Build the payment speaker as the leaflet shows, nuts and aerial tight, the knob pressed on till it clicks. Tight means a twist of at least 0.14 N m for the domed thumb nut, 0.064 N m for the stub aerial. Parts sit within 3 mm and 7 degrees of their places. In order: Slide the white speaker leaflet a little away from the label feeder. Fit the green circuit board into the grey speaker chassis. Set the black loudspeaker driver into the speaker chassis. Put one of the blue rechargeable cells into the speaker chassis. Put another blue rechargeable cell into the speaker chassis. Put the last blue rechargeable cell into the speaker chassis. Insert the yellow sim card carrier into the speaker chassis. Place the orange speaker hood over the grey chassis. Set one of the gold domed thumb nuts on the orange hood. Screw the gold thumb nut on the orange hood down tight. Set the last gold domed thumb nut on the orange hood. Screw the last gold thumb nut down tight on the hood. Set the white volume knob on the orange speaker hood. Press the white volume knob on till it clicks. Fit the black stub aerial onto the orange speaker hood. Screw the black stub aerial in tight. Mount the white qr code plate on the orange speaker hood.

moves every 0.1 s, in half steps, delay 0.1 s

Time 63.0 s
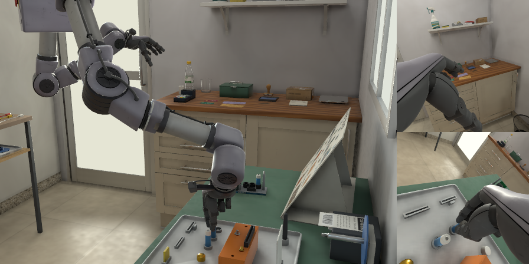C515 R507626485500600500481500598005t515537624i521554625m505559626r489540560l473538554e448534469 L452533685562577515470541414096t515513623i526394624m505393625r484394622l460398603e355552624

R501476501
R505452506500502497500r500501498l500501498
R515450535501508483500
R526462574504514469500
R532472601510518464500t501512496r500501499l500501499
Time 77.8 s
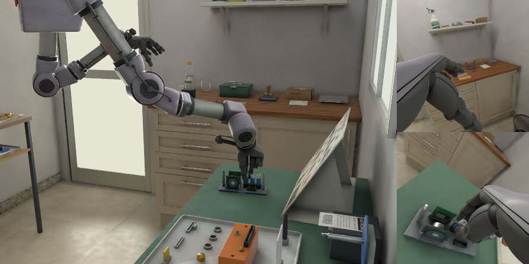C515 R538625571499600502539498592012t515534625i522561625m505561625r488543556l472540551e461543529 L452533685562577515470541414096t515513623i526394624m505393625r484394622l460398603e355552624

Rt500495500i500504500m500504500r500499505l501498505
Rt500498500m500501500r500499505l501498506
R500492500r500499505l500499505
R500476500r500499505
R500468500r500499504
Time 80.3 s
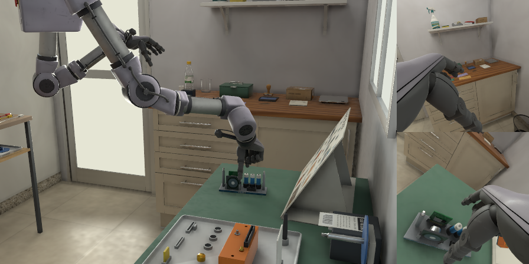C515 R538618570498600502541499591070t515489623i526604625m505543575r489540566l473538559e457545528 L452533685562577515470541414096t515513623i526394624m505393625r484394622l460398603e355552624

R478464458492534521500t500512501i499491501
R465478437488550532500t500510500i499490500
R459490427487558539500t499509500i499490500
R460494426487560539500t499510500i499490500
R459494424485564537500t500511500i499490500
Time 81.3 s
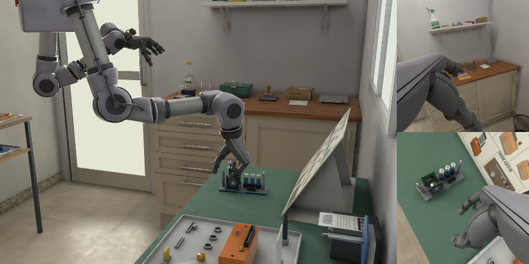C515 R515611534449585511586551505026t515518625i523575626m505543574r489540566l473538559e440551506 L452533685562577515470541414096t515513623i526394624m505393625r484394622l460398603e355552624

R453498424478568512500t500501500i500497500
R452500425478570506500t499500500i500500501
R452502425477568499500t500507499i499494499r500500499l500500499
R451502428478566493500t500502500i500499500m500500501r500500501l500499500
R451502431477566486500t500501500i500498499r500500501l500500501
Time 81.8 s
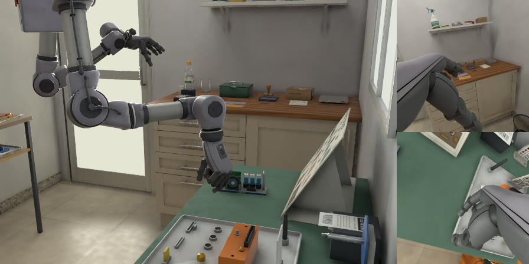C515 R503611513459588524568547444021t515521624i523570625m505543574r489540566l473537559e426551493 L452533685562577515470541414096t515513623i526394624m505393625r484394622l460398603e355552624

R448502431474566480500t500501500i500502500l500500501
R448504434474566477500t500501500i500501500
R451506434474564475500
R451506434474562475500
R448508431473564476500
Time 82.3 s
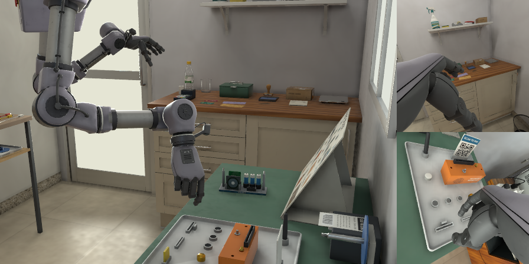C515 R491612494494598517526518405022t515521624i523572626m505543575r489540567l473537560e408548487 L452533685562577515470541414096t515513623i526394624m505393625r484394622l460398603e355552624

R448510431474564475500
R446512428474564475500
R444514426474562475500
R447514426474562475500
R455512435477554478500
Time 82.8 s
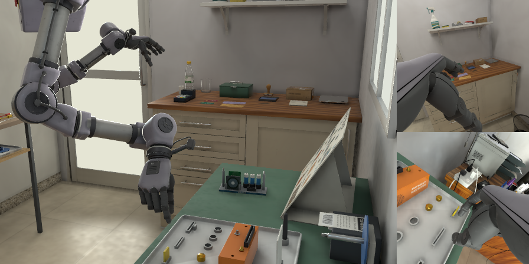C515 R477615473520597488469495405022t515521624i523572626m505543575r489540567l473537560e400545484 L452533685562577515470541414096t515513623i526394624m505393625r484394622l460398603e355552624

R468508453482540484500
R482504474489524491500
hold
hold
hold
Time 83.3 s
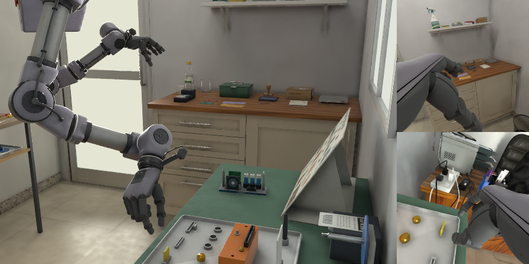C515 R473616466525594476451491413022t515521624i523572626m505543575r489540567l473537560e400545483 L452533685562577515470541414096t515513623i526394624m505393625r484394622l460398603e355552624

R516510485516500515500
R531520469530500530500
R539522462532498533500
R531526472530498530500
R518528484519500518500
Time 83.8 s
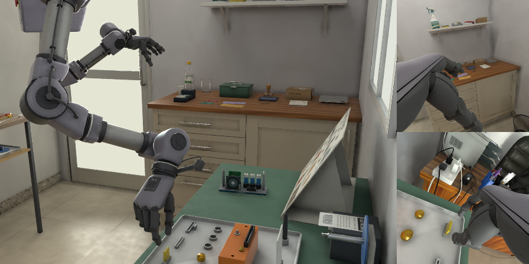C515 R478622460503600497453499412022t515521624i523572626m505543575r489540567l473537560e415542473 L452533684562577515470541414096t515513623i526394624m505393625r484394622l460398603e355552624

R506526495t500501500i500499500
R499528501501500501500t500505500i500495500
R499526501
R501514499t500504500i500495500
R500504500t500504500i500495500
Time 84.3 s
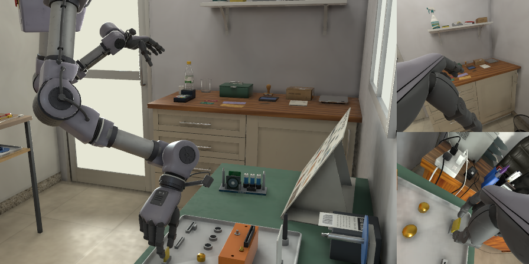C515 R479628460500600500452500412014t515526624i522567626m505543575r489540567l473537560e418544476 L452533685562577515470541414096t515513623i526394624m505393625r484394622l460398603e355552624

Rt500504500i500495500
Rt500504500i500495500
Rt501503499i500496499m500500499r500500499l500500499
Rt501510497i499489496m500500497r500500497l500500498
R501496501t502517495i499483493l500500497
R503474503500498500500t502518494i499483493m500500497r500500497
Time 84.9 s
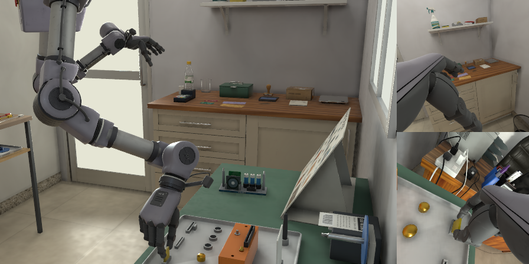C515 R479628460500600500452500412010t515528624i522563625m505544573r489540565l473537559e418544476 L452533685562577515470541414096t515513623i526394624m505393625r484394622l460398603e355552624

R508452512499494496500t503519495i499483494m500500497r500500497l500500498
R526454544495480486500m500500497r500500497l500500498
R544470576493464477500m500500497r500500497l500500498
R556482598492454473500i499482493m500500497r500500497l500500498
R563484602490450471500
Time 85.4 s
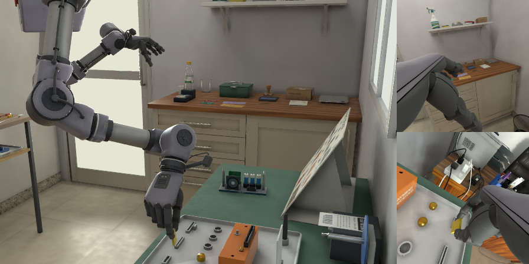C515 R486618471512599498470501405009t513530624i522563625m505544568r489540560l473537555e411547483 L452533685562577515470541414096t515513623i526394624m505393625r484394622l460398603e355552623

R563488602494450473500m500500497r500501497l500501498
R564490601498450477500
R565492603501448483500
R567494604503448489500m500501498r500501499l500501498
R568496603503448492500
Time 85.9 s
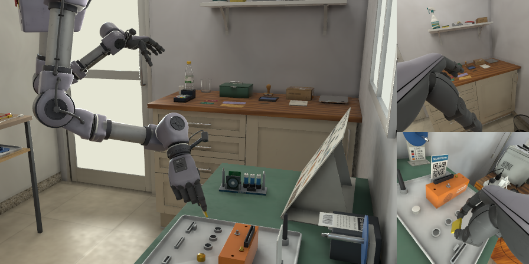C515 R504615499531595506516501401009t513529624i522563625m505544565r488541557l473538553e408552502 L452533685562577515470541414096t515513623i526394624m505393625r484394622l460398603e355552623

R568498600503448494500
R571500603504448499500
R571502603504448502500
R570504601504448504500
R570506604502448509500
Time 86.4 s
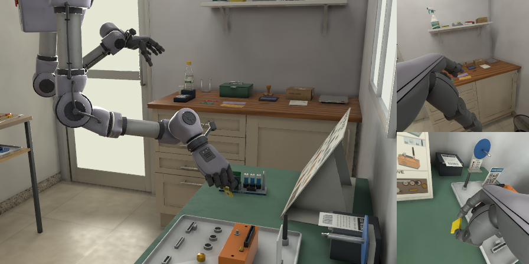C515 R522615527525594522560503420009t513529624i522563625m505545563r488542556l472539551e419554515 L452533685562577515470541414096t515513623i526394624m505393625r484394622l460398603e355552623

R571508603502450514500t505518494r500501500l500501500
R572510604500450518500
R571510600499452520500
R563512588499458520500
R544522560499470514500
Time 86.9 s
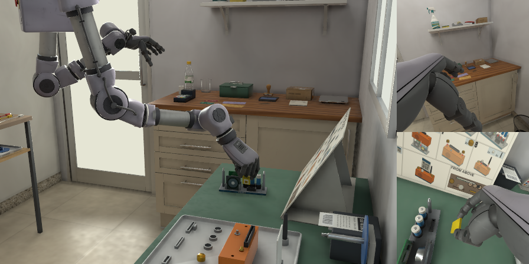C515 R540618554498596528588515454009t514529624i522563625m505545563r488543556l472540551e445550531 L452533685562577515470541414096t515513623i526394624m505393625r484394622l460398603e355552623

R518530526498486507500
R500526506500496503500
hold
hold
hold
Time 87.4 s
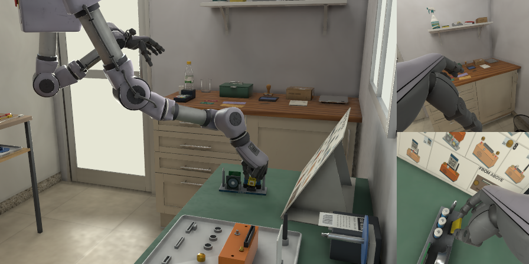C515 R543623560490596527591520463009t514529624i522563625m505545563r488543556l472540551e451547534 L452533685562577515470541414096t515513623i526394624m505393625r484394622l460398603e355552624

hold
R501504501499502501500
R503508503496506504500
R503508503
R501508501
R500508500496500498500
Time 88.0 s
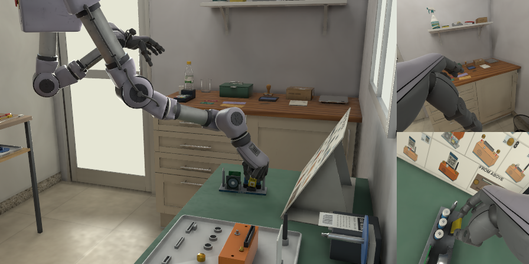C515 R544624561489596526589520460009t514529624i522563625m505545563r488543556l472540551e453546536 L452533685562577515470541414096t515513623i526394624m505393625r484394622l460398603e355552624

R501504501492500497500
R500502506486500496500
R498500507483500493500
R497500508482500492500
R495502510479500492500
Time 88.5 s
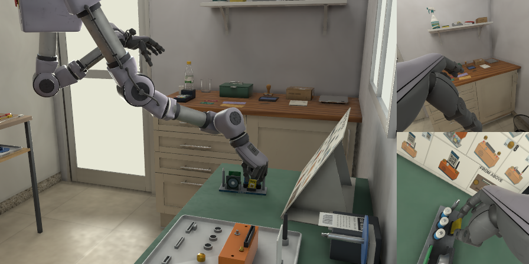C515 R543625561493599515590512459010t514529624i522563625m505545563r488543556l472540551e452545540 L452533685562577515470541414096t515513623i526394624m505393625r484394622l460398603e355552624

R497504508479500492500
R497508511478500493500
R498508507485500495500
R500508503
hold
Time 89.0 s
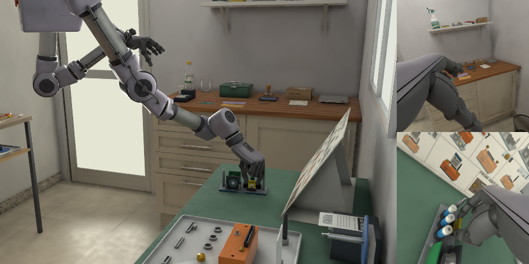C515 R543627563499600498591500458010t514529624i522563625m505545563r488543556l472540551e454542544 L452533685562577515470541414096t515513623i526394624m505393625r484394622l460398603e355552624

R500502500
hold
hold
Rt504514496i499485495
Rt502506499i500494499
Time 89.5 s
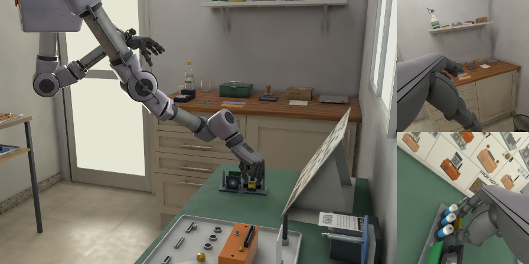C515 R543627563499600499591500458010t514529624i522563625m505545563r488543556l472540551e454542544 L452533685562577515470541414096t515513623i526394624m505393625r484394622l460398603e355552624

Rt500499500i500501500
hold
hold
Rt500499500i500501500
Rt500498500i500502500
Rt500497500i500503500
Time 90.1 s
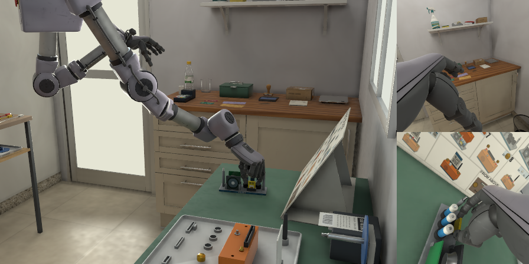C515 R543627563499600499591500458014t514527624i522566626m505545563r488543556l472540551e454542544 L452533685562577515470541414096t515513623i526394624m505393625r484394622l460398603e355552624

Rm500500501
Rm500499505r500498504l500499504
R501498499m500499506r500498506
R500484500l500499504
R500468500m500500504r500499504l500499503
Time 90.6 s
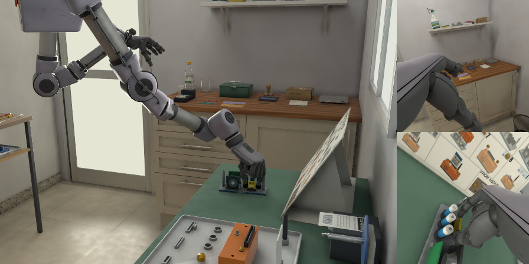C515 R543626563499600499591500458017t514524624i522568626m505544569r489541561l473539555e453543544 L452533685562577515470541414096t515513623i526394624m505393625r484394622l460398603e355552624

R499462501t501500500m500500504r500499503l500499503
R500464500i500501500m500500504r500499503l500499503
R500480500
R499494499r500500502
Rm500500501
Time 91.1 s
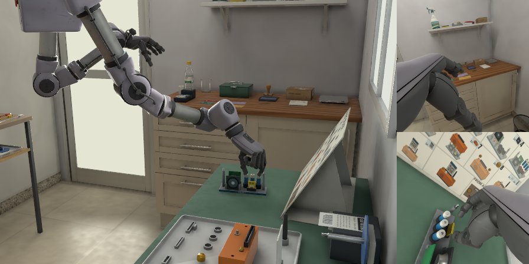C515 R543619563499600499591500458017t515524624i522569626m505543573r489540565l473538559e450545543 L452533685562577515470541414096t515513623i526394624m505393625r484394622l460398603e355552624

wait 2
Rt500497501i500504501m500500503
Rt500487502i501516502m500504520
Rt500474501i502525501m500521540
Rt500469498i503530498m500553545
Rt500476497i502521497m500555529
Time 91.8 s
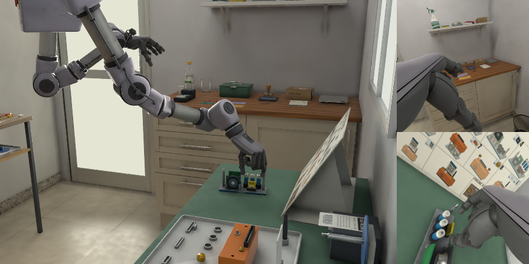C515 R543619563499600499591500458052t515506626i524590628m505554607r489540566l473538559e450545543 L452533685562577515470541414096t515513623i526394624m505393625r484394622l460398603e355552624

Rm500541509
hold
hold
hold
hold
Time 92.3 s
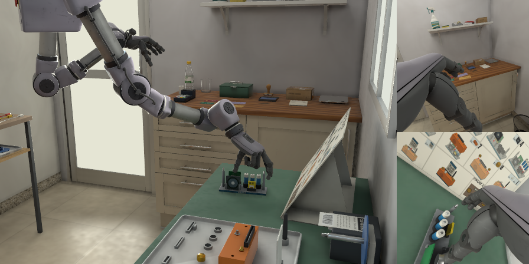C515 R543619563499600499591500458096t515488623i526605624m505606625r489540566l473538559e450545543 L452533685562577515470541414096t515513623i526394624m505393625r484394622l460398603e355552624

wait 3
R498476491499500496500t500508502i499495501m500497500
R493454474499500490500t500510502i499491501m500494500
R477458435498498477500i499489501m500491500
R463472399496498463500t500505500i500496500m500490500
R454480380494498460500t500503500i500496500m500495500
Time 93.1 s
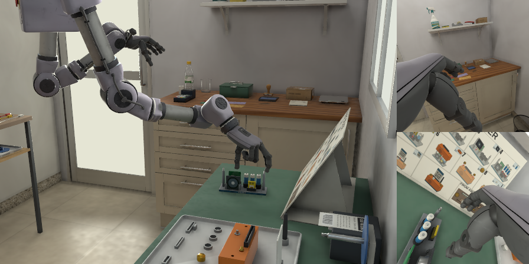C515 R539610550516599497590484458083t515498625i525594626m505596625r489540566l473538559e434552533 L452533685562577515470541414096t515513623i526394624m505393625r484394622l460398603e355552624

R457482377491496463500t500503500i500497500m500495500
R461484379489496470500t500501500i500500499m500499500
R461490379487498477500t500504500i500499500m500497500r500500499
R461492373485498484500t500500499m500499500r500501500
R464494376485498492500t500499500r500501500
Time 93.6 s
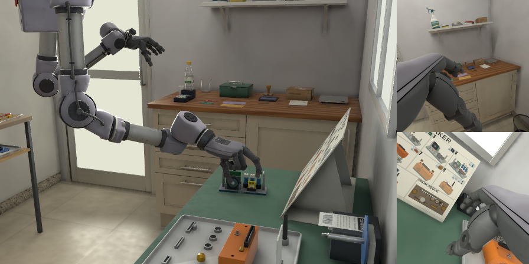C515 R529606516540591488583458464075t515502625i525592625m505592625r489540566l473538559e415553503 L452533685562577515470541414096t515513623i526394624m505393625r484394622l460398603e355552624

R464496376486498496500t500507500i500495500m500496499r500500499
R464500376486500499500t500502500i500499500m500499500r500499500
R464504379487498501500
R465506381491498502500i500502500r500500501
R464508376491498502500t500498500m500501500
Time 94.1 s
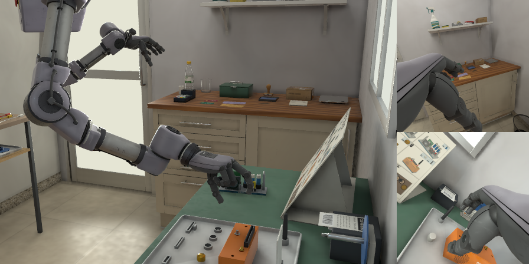C515 R520606482541589479584454471072t515503624i524591626m505591625r489540566l473538559e410542474 L452533685562577515470541414096t515513623i526394624m505393625r484394622l460398603e355552624

R465508383494498503500
R474508408496498501500
R481508431497498500500
R490504466
hold
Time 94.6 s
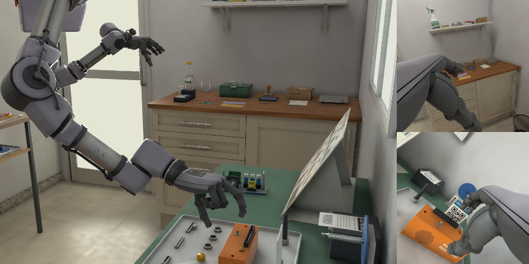C515 R514608460541588477585454474074t515502624i525591626m505591625r489540566l473538559e410530457 L452533684562577515470541414096t515513623i526394624m505393625r484394622l460398603e355552624

R499500501
R500500500
R501496499500500503500
R504480499501502504500
R510466493502504509500
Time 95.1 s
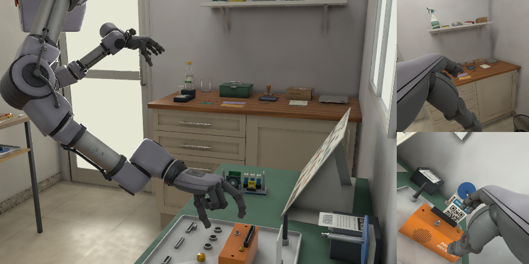C515 R514606460540589477585455473074t515502624i525591626m505591625r489540566l473538559e410529456 L452533685562577515470541414096t515513623i526394624m505393625r484394622l460398603e355552624

R522488483506508524500
R535522476514512539500
R542542489523506544500
R538546501529496541500
R528542507524492530500
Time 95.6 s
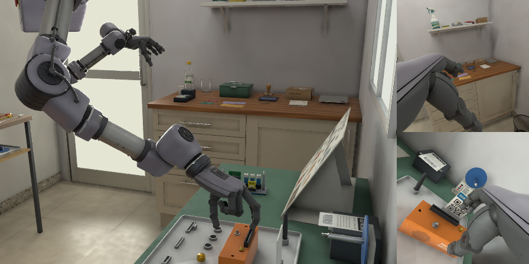C515 R521612457508599491593490466074t515502624i525591626m505591625r489540566l473538559e422530457 L452533685562577515470541414096t515513623i526394624m505393625r484394622l460398603e355552623

R517536509518492516500
R507534507511496509500
R503532503t500502500i500499500m500498500
R500530500t500505500i500496500m500495500
R497528500t500505500m500495500
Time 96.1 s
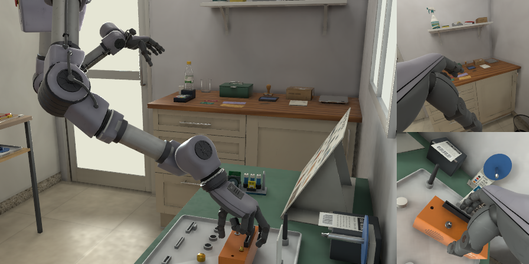C515 R523621459499600500595501469071t515504624i524590626m505589625r489540566l473538559e428535463 L452533685562577515470541414096t515513623i526394624m505393625r484394622l460398603e355552623

R500518500t500505500i500496500m500495500
Rt500505500i500496500m500495500
Rt500504500i500496500m500495500
Rt500504500i500495500m500495500
Rt500504500i500496500m500495500
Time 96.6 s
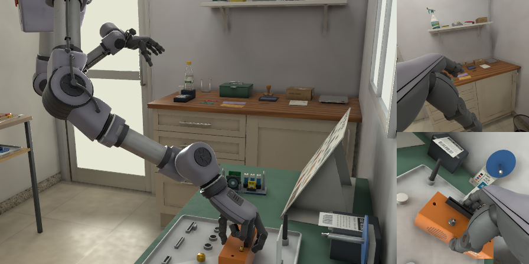C515 R523623459500600500595500469057t515510624i524583626m505582625r489540566l473538559e428537465 L452533685562577515470541414096t515513623i526394624m505393625r484394622l460398603e355552624

Rt500499500i500495500m500500499
Ri500495500m500501500
Rt500505500i500498500m500497500
Rt501517498i500495499m500492499r500500497l500500499
Rt502527496i499491498m500488497l500500497
Rt502528495i499488498m500487497r500500497
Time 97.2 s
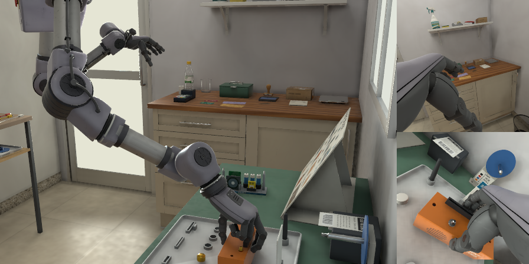C515 R523623459500600500595500469054t515512624i523580625m505580625r489540565l473538558e428537465 L452533685562577515470541414096t515513623i526394624m505393625r484394622l460398603e355552624

Rt502528495i499486498m500485496r500500497l500500498
Rr500500497l500500498
R500494500m500486497r500500497l500500498
R501470501r500500497l500500498
R502444511499496499500
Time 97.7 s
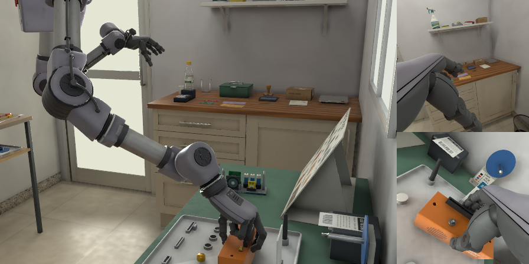C515 R523622459500600500595500469053t515512624i523579625m505579625r489540560l473538554e427535463 L452533685562577515470541414096t515513623i526394624m505393625r484394622l460398603e355552624

R506442548493488498500r500501497l500501498
R508454590489478497500
R512462615488472495500
R515468621488468495500r500501499l500501499
R516472623492464500500
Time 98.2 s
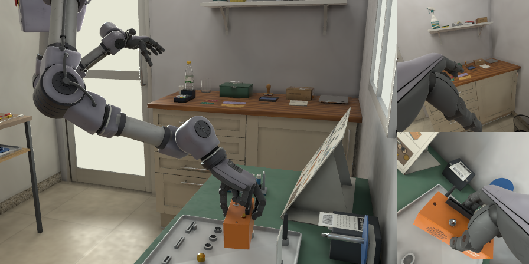C515 R526609479504600492599495486053t515512624i523579625m505579625r488541557l473539552e423539468 L452533685562577515470541414096t515513623i526394624m505393625r484394622l460398603e355552623

R516474625496458504500
R518474624497454506500
R516476625500450506500
R516482625501444504500
R516484625501440501500
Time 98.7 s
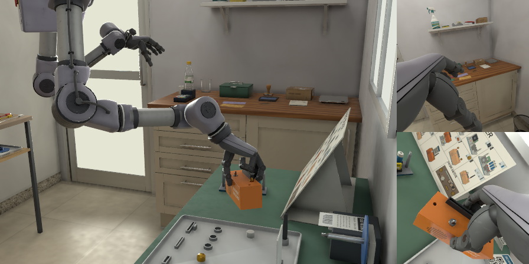C515 R530602513505599490596498528053t515512624i523579625m505579625r488542556l472539552e428549488 L452533685562577515470541414096t515513623i526394624m505393625r484394622l460398603e355552623

R515486627504436499500
R515490624506434500500
R516494623504430504500
R518494624504428507500
R519498623504430513500
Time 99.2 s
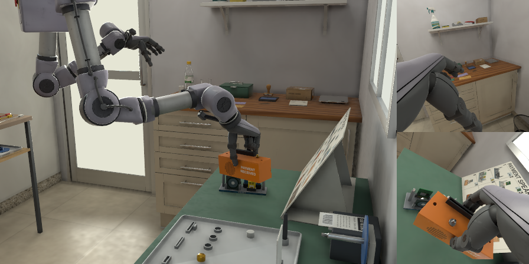C515 R534599548508600496561498579053t515512624i523579625m505579625r488542556l472539552e441551510 L452533685562577515470541414096t515513623i526394624m505393625r484394622l460398603e355552623

R517502611502434514500
R512514576504454510500
R504528537503476506500
R498526510
hold
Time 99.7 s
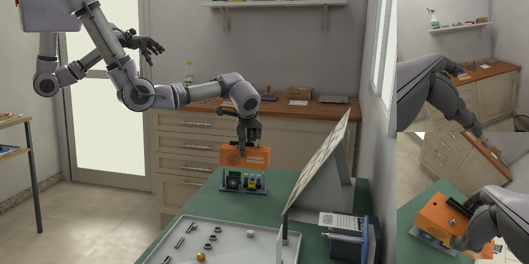C515 R536603569500600500523500597052t515512624i523579625m505579625r488542556l472539552e456546524 L452533685562577515470541414096t515513623i526394624m505393625r484394622l460398603e355552623

hold
hold
hold
R500500500
R501500499
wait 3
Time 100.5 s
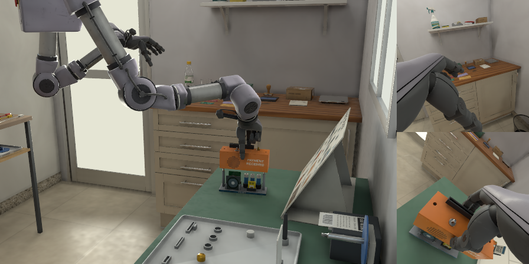C515 R536603569500600500523500597052t515512624i523579625m505579625r488542556l472539552e456546524 L452533685562577515470541414096t515513623i526394624m505393625r484394622l460398603e355552624

R497518500499498499500
R496538501
R496548501500498497500
R499548501
R500546500
R500540500
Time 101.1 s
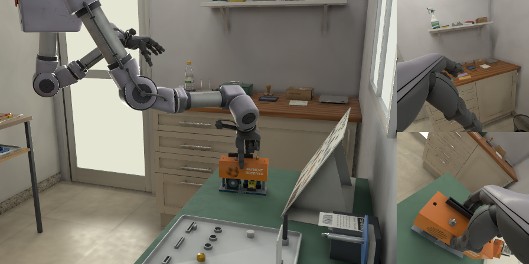C515 R535614569501600500522500598052t515512624i523579625m505579625r488542556l472539552e458545526 L452533685562577515470541414096t515513623i526394624m505393625r484394622l460398603e355552624

R501524499
hold
hold
hold
hold
R500504500
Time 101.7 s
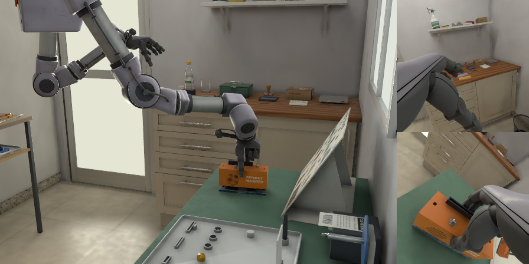C515 R536619569502600500522500598052t515512624i523579625m505579625r488542556l472539552e459545527 L452533685562577515470541414096t515513623i526394624m505393625r484394622l460398603e355552624

R500508503500502500500
R500506503
R499502501
R500500497
R500502497
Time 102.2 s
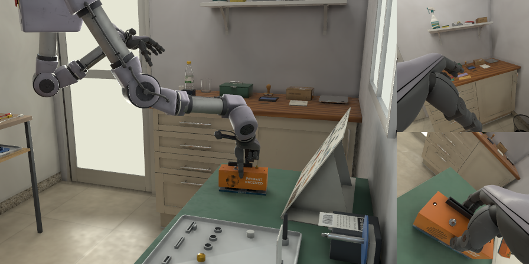C515 R535620569502600500523500597052t515512624i523579625m505579625r488542556l472539552e459545527 L452533685562577515470541414096t515513623i526394624m505393625r484394622l460398603e355552624

R501502499
R503502500
hold
R500500503
R499502501
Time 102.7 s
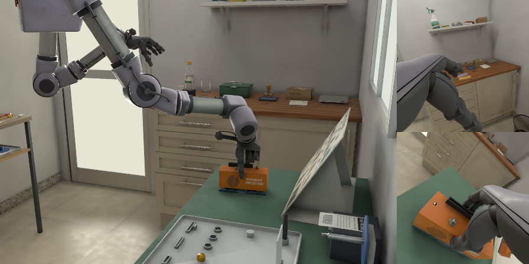C515 R536620569502600500523500597052t515512624i523579625m505579625r488542556l472539552e459544527 L452533685562577515470541414096t515513623i526394624m505393625r484394622l460398603e355552624

R499504501
R500506500
R501506499
R501506499
R500508500
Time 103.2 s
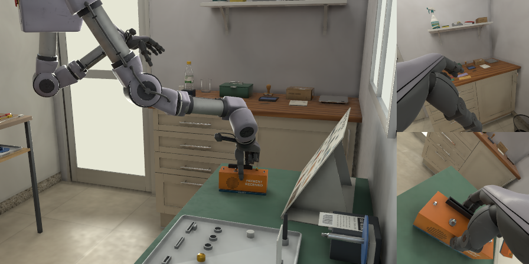C515 R536622569502600500523500597052t515512624i523579625m505579625r488542556l472539552e460544527 L452533685562577515470541414096t515513623i526394624m505393625r484394622l460398603e355552624

hold
hold
R500500500
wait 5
Rt501514499i500493500m500493499
Rt500501500i500499500m500499500
Rt500499500i500501500m500501500
hold
Rt501500500i500501500m500501500
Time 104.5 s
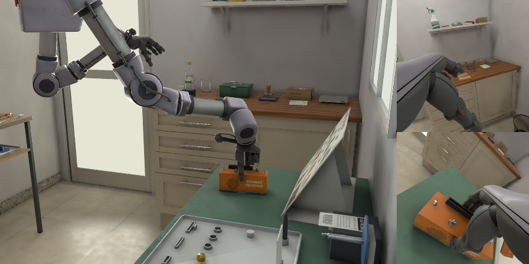C515 R536623569502600500523500597057t515510624i524581625m505581625r488542556l472539552e460544528 L452533685562577515470541414096t515513623i526394624m505393625r484394622l460398603e355552624

Rt500499500i500501500m500501500
Rt500496500i500505500m500505500
Rt500494500i501507500m500507500r500499505l500499504
Rt500496500r500498506
Rr500499507l500499505
R499484499r500499505l500499504
